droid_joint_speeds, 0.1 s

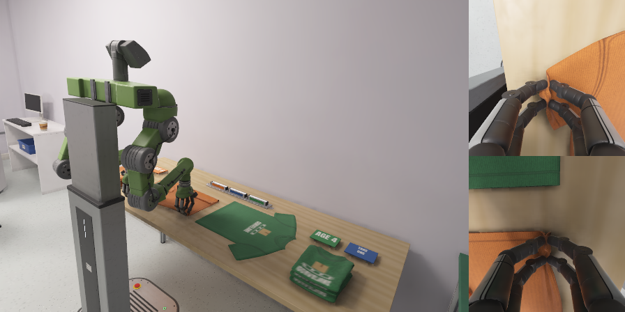R joints -14 -53 47 112 130 134 -35, 259 -153 17, 0 0 -100, -100 2 0, 0, tips 18 -9 147, 18 7 147, -18 6 147, -18 -8 146. L joints -11 -63 28 134 137 123 -33, 172 181 19, 1 0 -100, 100 -2 1, 0, tips 19 10 147, 18 -6 147, -18 -6 147, -18 10 146. Torso joints 706. Base. Camera -661 -1125 733, 77 57 -29, 60 -79 6

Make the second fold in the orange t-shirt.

[0.00, -0.03, 0.07, 0.00, -0.06, 0.08, -0.06, 1.00, 0.000, 0.000, 0.000, 0.000, 0.000, 0.000, 0.000, 0.000, 0.000, 0.000, 0.000, 0.000, -0.03, -0.06, 0.08, 0.10, -0.08, 0.11, -0.03, 1.00, 0.000, 0.000, 0.000, 0.000, 0.000, 0.000, 0.000, 0.000, 0.000, 0.000, 0.000, 0.000, 0.001, 0.000, 0.000, 0.00]
